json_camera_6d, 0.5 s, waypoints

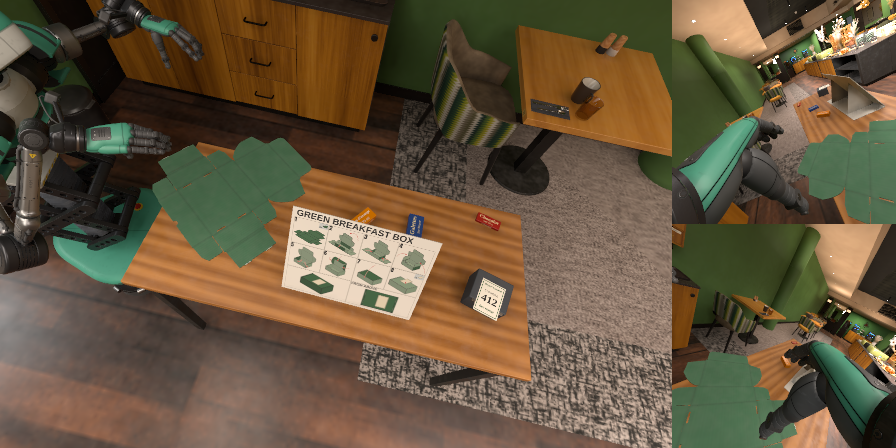R -492 -199 880, 27 19 94, 93 -30 -21, 96, tips 15 -12 123, 21 106 124, 4 107 125, -13 107 121, -28 104 102. L -482 -510 1054, 29 69 66, -93 5 36, 96, tips 15 12 123, 21 -106 124, 4 -106 125, -12 -107 122, -28 -104 102. Base. Camera 1065, 9 -48 -87
{"right": {"position": [-0.492, -0.199, 0.880], "rotation": [-0.246, -0.934, 0.258, 0.930, -0.303, -0.209], "gripper": 0.096, "thumb": [0.015, -0.012, 0.123], "index": [0.021, 0.106, 0.124], "middle": [0.004, 0.107, 0.125], "ring": [-0.013, 0.107, 0.121], "little": [-0.028, 0.104, 0.102]}, "left": {"position": [-0.482, -0.510, 1.054], "rotation": [-0.213, 0.723, -0.657, -0.932, 0.050, 0.358], "gripper": 0.096, "thumb": [0.015, 0.012, 0.123], "index": [0.021, -0.106, 0.124], "middle": [0.004, -0.106, 0.125], "ring": [-0.012, -0.107, 0.122], "little": [-0.028, -0.104, 0.102]}, "base": [0.000, 0.000, 0.000]}

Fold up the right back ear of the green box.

{"right": {"position": [-0.492, -0.199, 0.880], "rotation": [-0.247, -0.934, 0.258, 0.929, -0.304, -0.211], "gripper": 0.096, "thumb": [0.015, -0.012, 0.123], "index": [0.021, 0.106, 0.124], "middle": [0.004, 0.107, 0.125], "ring": [-0.013, 0.107, 0.121], "little": [-0.028, 0.104, 0.102]}, "left": {"position": [-0.481, -0.510, 1.054], "rotation": [-0.213, 0.725, -0.655, -0.933, 0.048, 0.356], "gripper": 0.096, "thumb": [0.015, 0.012, 0.123], "index": [0.021, -0.106, 0.124], "middle": [0.004, -0.106, 0.125], "ring": [-0.012, -0.107, 0.122], "little": [-0.028, -0.104, 0.102]}, "base": [-0.016, -0.128, 0.180]}
